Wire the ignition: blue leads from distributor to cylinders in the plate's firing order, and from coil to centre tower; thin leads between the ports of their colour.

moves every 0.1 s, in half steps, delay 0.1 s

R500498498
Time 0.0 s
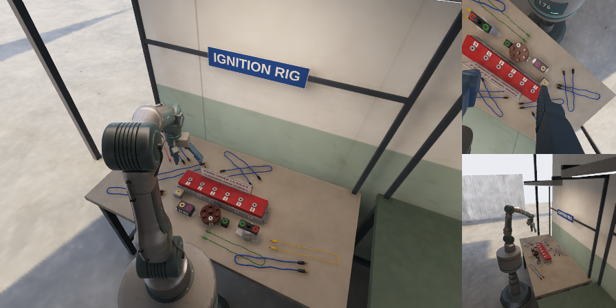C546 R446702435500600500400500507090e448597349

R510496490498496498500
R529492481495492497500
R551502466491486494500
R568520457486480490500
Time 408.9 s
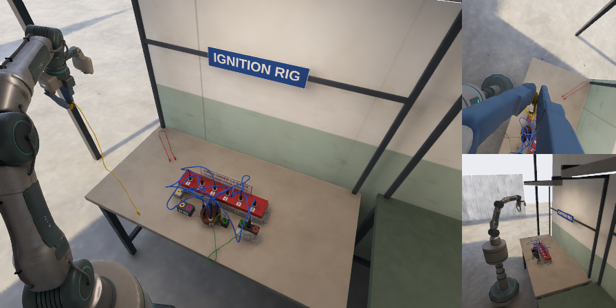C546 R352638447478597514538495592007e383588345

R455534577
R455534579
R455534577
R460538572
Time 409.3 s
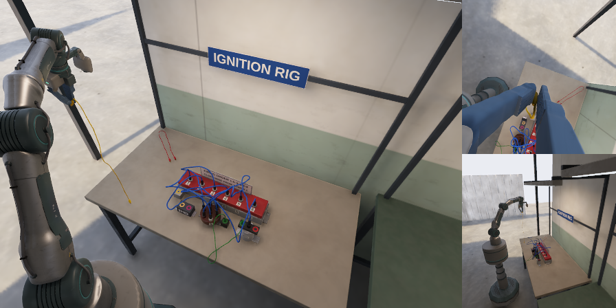C546 R343645464478597515538495592007e377599363

R486554547
R513568516
R542570482500502498500
R556568460499502492500
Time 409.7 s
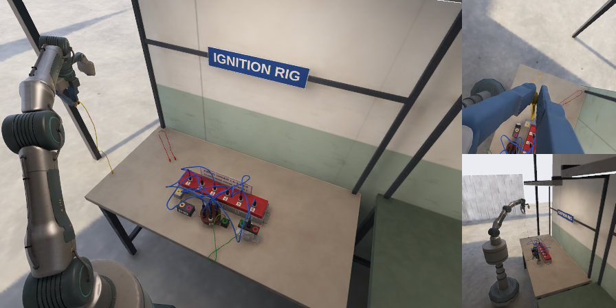C546 R338657475478596514538495592007e374609373

R561570453498502488500
R559570453496502487500
R559570455494502487500
R561570456494502487500
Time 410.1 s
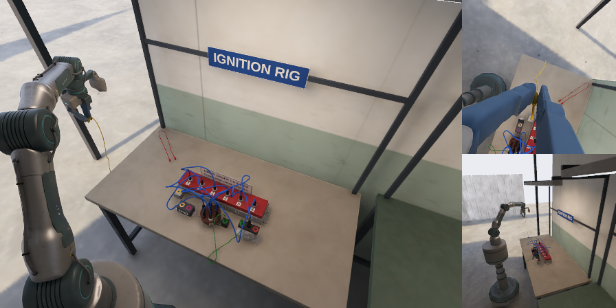C546 R349672467484598513539494592007e378601365

R561570455496502487500
R561568453496502489500
R559568453496502489500
R559568453496502489500
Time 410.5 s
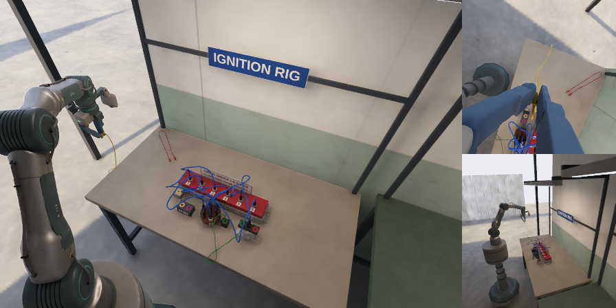C546 R361687458493599510540493592007e381598361

R559568453496502487500
R559568453494502487500
R559568455494502487500
R560570459496502487500
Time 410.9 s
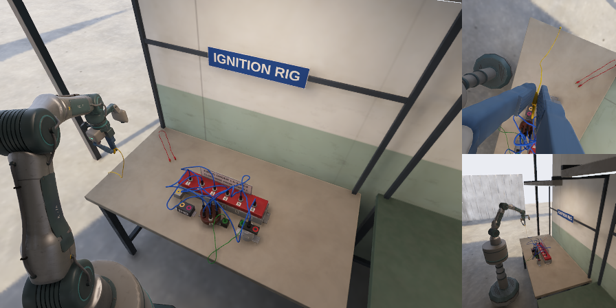C546 R373702449502600507540493591007e383596360

R559572465496502487500
R558576471496502489500
R558580482496502489500
R557580488496502487500
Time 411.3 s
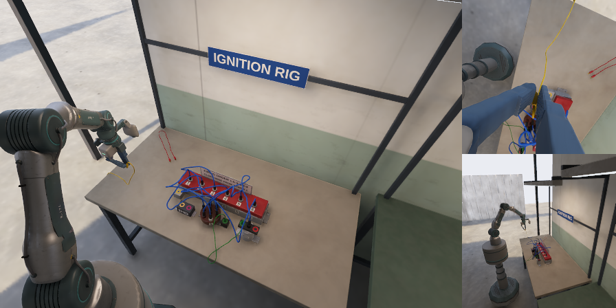C546 R385718442510599503541493591007e385598363

R557580492496502487500
R555580492496502489500
R554576492496502489500
R548566493498502488500
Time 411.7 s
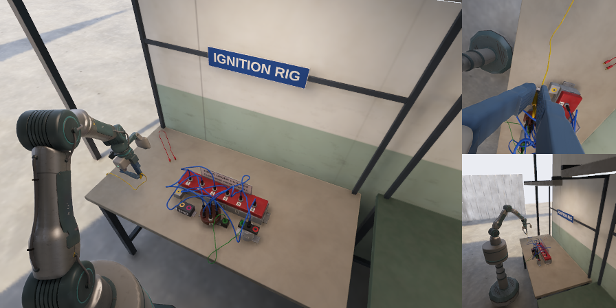C546 R397735441518598499542493591007e388606372

R530540495
hold
hold
hold
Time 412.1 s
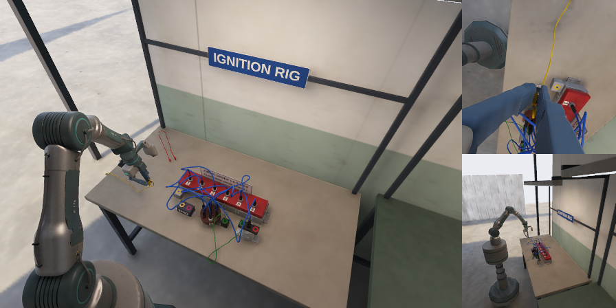C546 R404745440524597498542492590007e389611378

hold
hold
R502498500
hold
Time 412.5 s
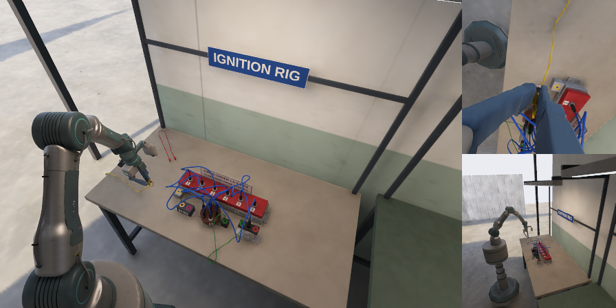C546 R403745440524597498542492590007e389611377

hold
hold
R518520489499496496500
R537544479497492494500
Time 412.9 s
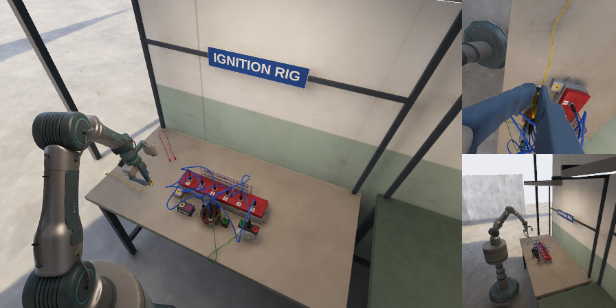C546 R404745440524597498542492590007e389611378

R554564472497490492500
R558570471498490490500
R559572469498488490500
R562570471498488490500
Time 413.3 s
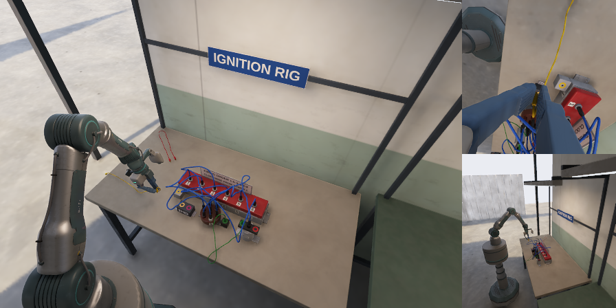C546 R413757436529596498536492593007e393617382

R567560480498488490500
R574548491499490492500
R572532505499494494500
R565520511
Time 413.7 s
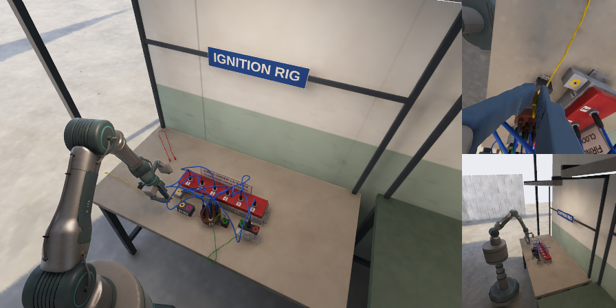C546 R427770432535594499528491596007e400626388

R551512513
R538510509
R521504504
R510500498
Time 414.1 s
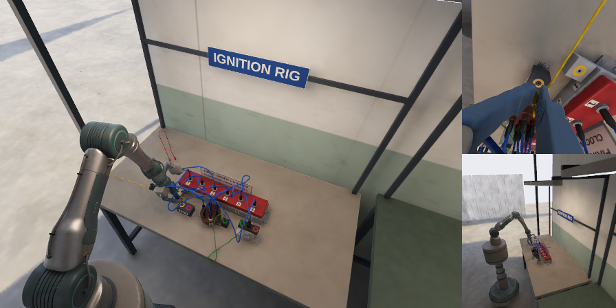C546 R438774435535594499527491596007e407630390

hold
R501496496500500498500
hold
hold
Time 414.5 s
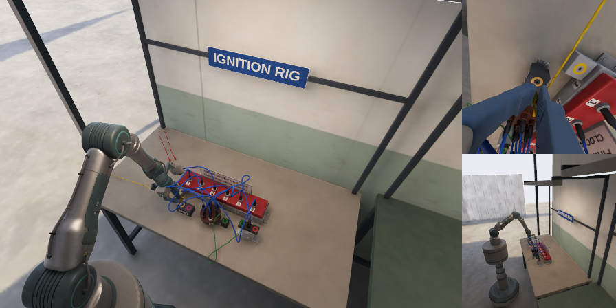C546 R439774435536593499526491596007e407631390

hold
R500514500504502497500
R500528502509502494500
R500528502
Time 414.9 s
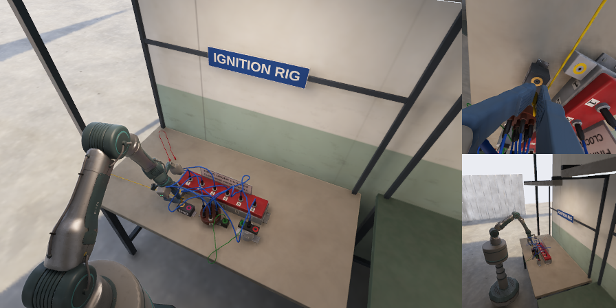C546 R439775435536593500526490596007e407632391

R500516498
R500508498
R500506498
R500504498
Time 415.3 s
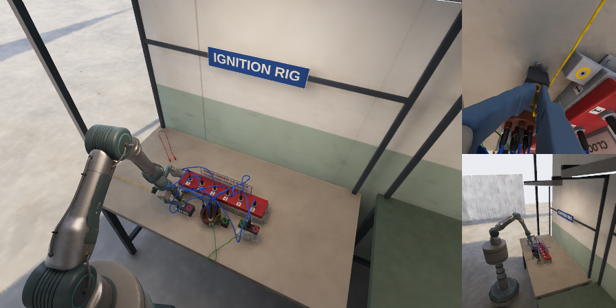C546 R439780436538592502527487595007e407635393

R500502498
R500504498
R497504496
R499504496
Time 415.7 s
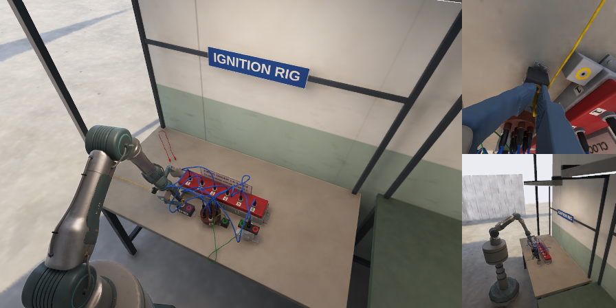C546 R439780436539592502527487595007e407636393

R501506496
hold
hold
hold
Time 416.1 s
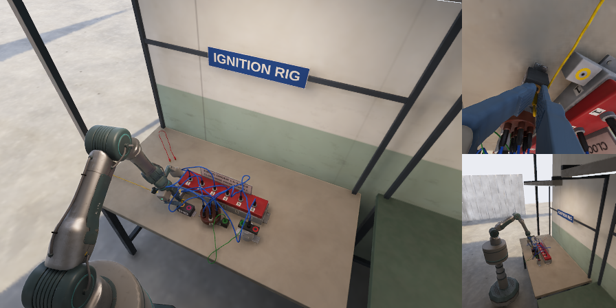C546 R439780436539592502526487595007e407636393

R500508500
R500510502
R498510500
R498510498
R497510494
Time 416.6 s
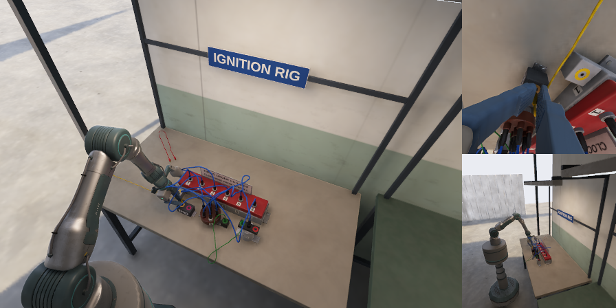C546 R439780437539592502526487596007e406636393

hold
R501510492
R503510491
R505510493
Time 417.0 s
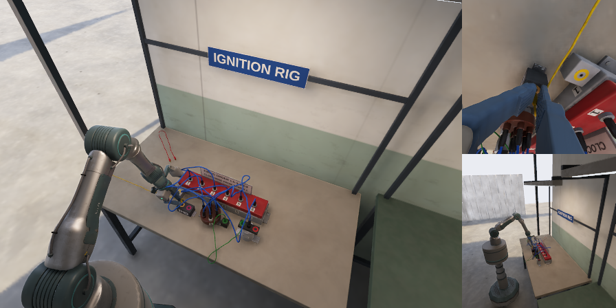C546 R439780437539592503526486595007e406636393

hold
hold
R503510493
R501510494
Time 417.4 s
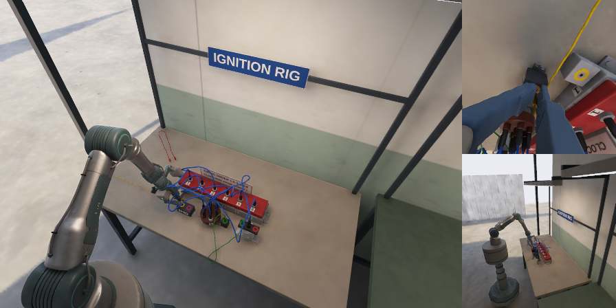C546 R439780437539592502526486595007e406636393

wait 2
R503502495
R503494495501500504500
R499492494506498511500
R496500491511498518500
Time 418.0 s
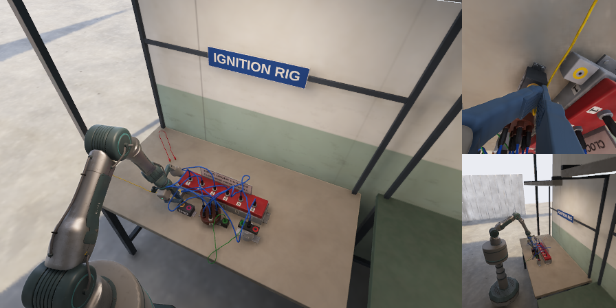C546 R439780436537593503527487595000e407635393

R497496496511498514500
hold
hold
hold
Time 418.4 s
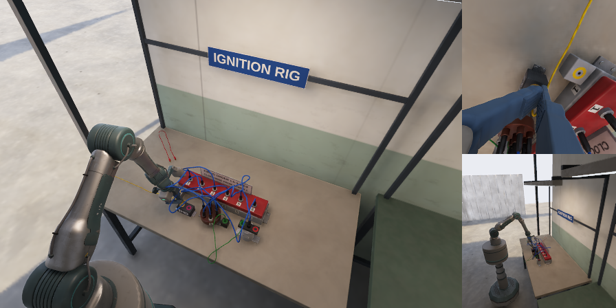C546 R439780436530595508527483595000e410633391

hold
hold
R500498498500500500524
hold
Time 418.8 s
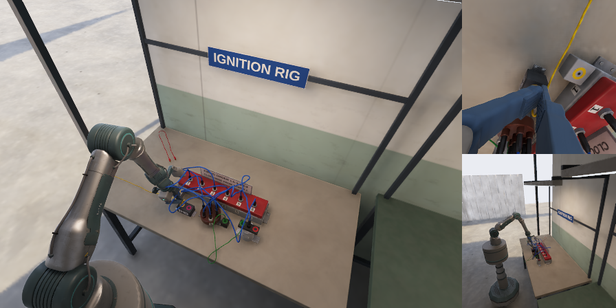C546 R439780436530595508527484595000e410633391

hold
hold
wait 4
R497498496
hold
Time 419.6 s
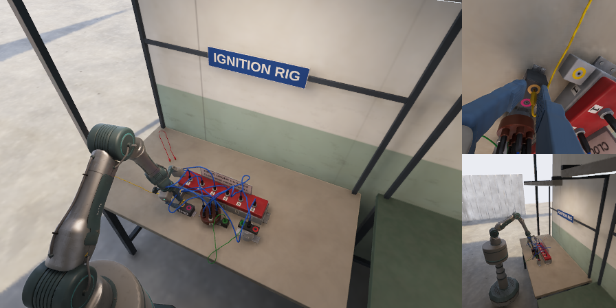C546 R439780436530595508527484595024e410633391

hold
R499496496
hold
hold
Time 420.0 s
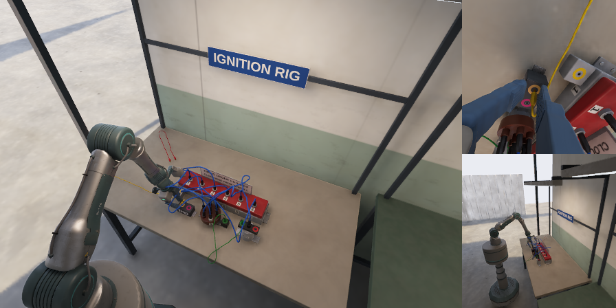C546 R439780436530595508527484595024e410633391

R504502497499498508500
R506504497499498516500
R509506496498498521500
R509506496498498521500
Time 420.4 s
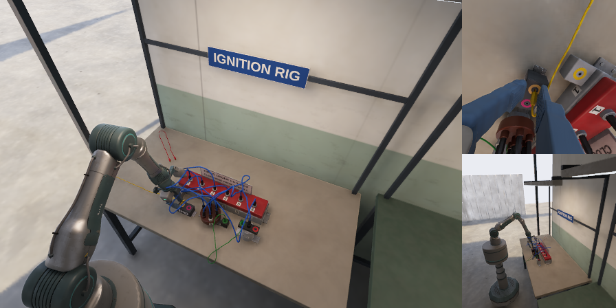C546 R439780436524597508527486595024e413633390

R509506496498498521500
R508504497498496521500
R506500499499498514500
hold
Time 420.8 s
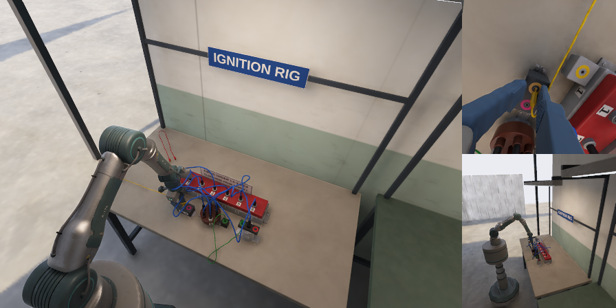C546 R441782436510599506527492596024e420634389

hold
hold
hold
R498498498
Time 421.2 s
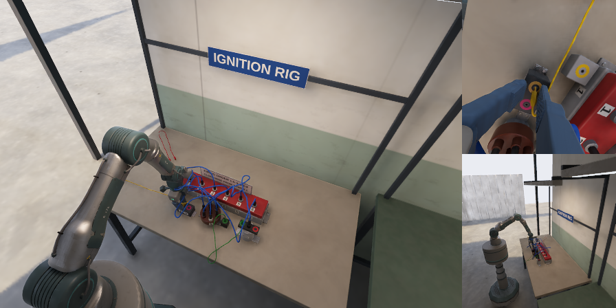C546 R442782436508600506527492596024e421634388

hold
R497500496
R497502496500500500485
hold
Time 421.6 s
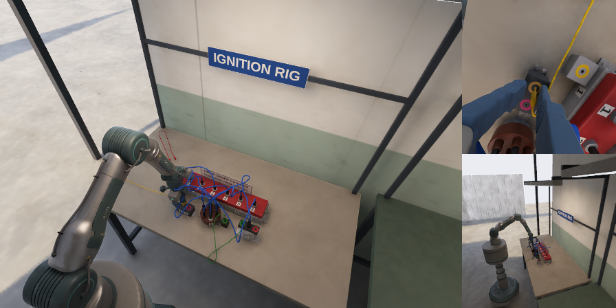C546 R441782436508600506527492596024e421634389

hold
R500498498
hold
hold
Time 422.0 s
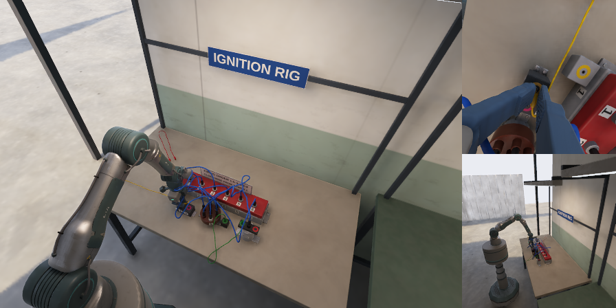C546 R441783436508600506527492596008e421635389

hold
R495498497
R493498497
R491496497
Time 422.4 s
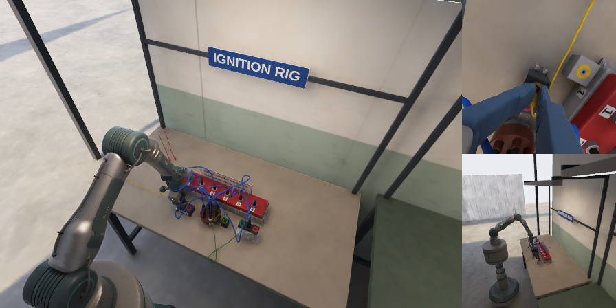C546 R441783435508600506527492596008e421635389

R492496499
R490496500
R490496500
hold
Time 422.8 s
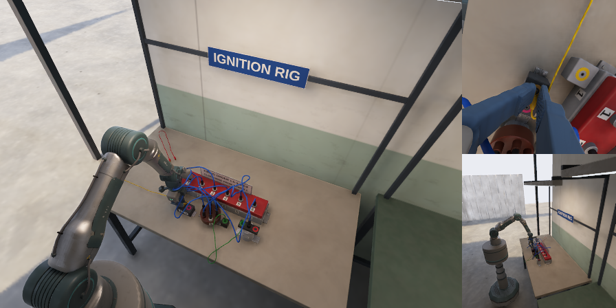C546 R440782436508600506527492596008e420634389

hold
hold
R508500497
R515502495
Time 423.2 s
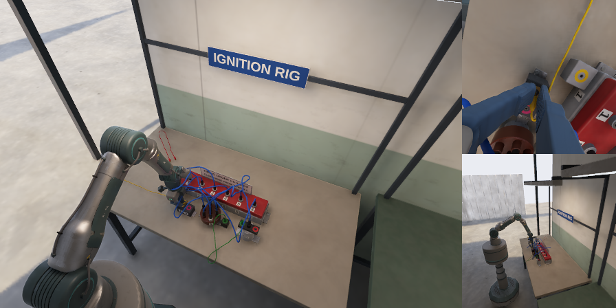C546 R439782436508600506527492596008e420634389

R513502494
R505500495
hold
hold
